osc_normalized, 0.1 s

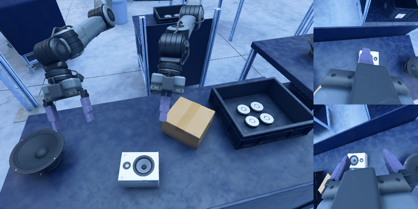R 835 -227 373, 63 23 -74, 15 -97 -17, 94. L 825 43 382, 70 -14 -70, -9 -99 10, 0. Base. Camera 1151 37 788, -68 -2 -73, -1 100 -2

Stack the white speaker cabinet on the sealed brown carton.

[-0.002, 0.000, -0.055, 0.000, 0.000, 0.000, -1.00, -0.001, 0.000, -0.054, 0.000, 0.000, 0.000, 1.00, 0.000, 0.000, 0.000]
